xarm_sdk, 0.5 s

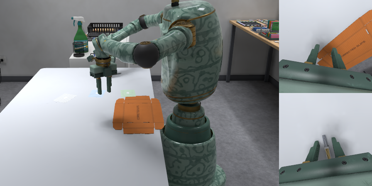R 483 -335 776, 16 5 -99, 33 -94 0, 36. L 438 277 895, 0 1 -100, -83 -56 0, 36. Base. Camera 307 1592 1405, -2 -93 -37, -100 2 0
right.set_servo_cartesian([483.1, -334.7, 775.5, 179.9, -9.8, 19.2])
right.set_gripper_position(277)
left.set_servo_cartesian([438.3, 276.5, 894.9, -179.8, 0.2, -56.3])
left.set_gripper_position(277)
base.move(0.0, 0.0, 0.0)

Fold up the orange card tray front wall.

right.set_servo_cartesian([483.3, -334.8, 849.5, 179.9, -9.8, 19.2])
left.set_servo_cartesian([438.1, 276.5, 895.0, -179.8, 0.2, -56.3])
base.move(0.2, -0.1, 0.0)
